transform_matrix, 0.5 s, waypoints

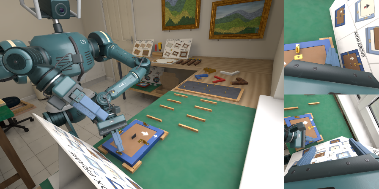R 521 -186 283, 47 41 -78, 88 -22 42, 110. L 487 -104 73, 64 -27 -72, -38 -93 1, 0. Base. Camera 853 -367 496, -60 68 -42, 78 62 -9
right matrix: -0.002 0.880 0.474 0.521 0.887 -0.217 0.407 -0.186 0.461 0.422 -0.781 0.283; gripper: 0.110
left matrix: 0.667 -0.379 0.641 0.487 -0.268 -0.925 -0.268 -0.104 0.695 0.007 -0.719 0.073; gripper: 0.000
base: 0.000 0.000 0.000

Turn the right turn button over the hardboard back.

right matrix: -0.002 0.880 0.474 0.521 0.887 -0.217 0.407 -0.186 0.462 0.422 -0.781 0.283
left matrix: 0.666 -0.381 0.641 0.486 -0.268 -0.925 -0.271 -0.104 0.696 0.009 -0.718 0.057
